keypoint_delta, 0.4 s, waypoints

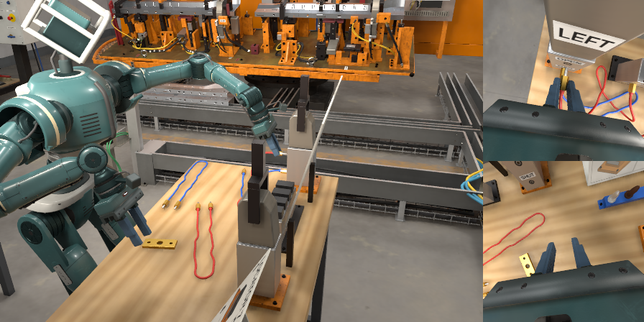R -242 586 844, 43 89 -13, -30 0 -95, 32. L 114 621 1393, 43 90 -12, -30 1 -96, 15. Base. Camera 739, -1 43 90, 100 2 0

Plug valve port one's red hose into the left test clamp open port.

R500500500 L510500498504500513496501485 B500500500
